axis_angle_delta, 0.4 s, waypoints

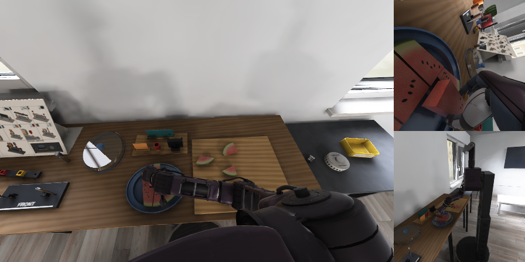R 395 84 65, 41 -21 -89, 45 89 0, 23, tips 12 15 105, 13 63 106, 5 38 53, -8 36 47, -18 35 43. Base. Head -18 53. Camera 121 -24 699, 57 -19 -80, -31 -95 0

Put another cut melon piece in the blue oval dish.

position: -0.2 -0.1 -1.6; rotation: 0.97 -0.24 0.07 6.8; gripper: 0.8; thumb: 0.0 1.1 -0.2; index: 0.1 -1.1 -0.2; middle: 0.0 0.0 0.0; ring: 0.0 0.0 0.0; little: 0.0 0.0 0.0
base: 0.0 0.0 0.0
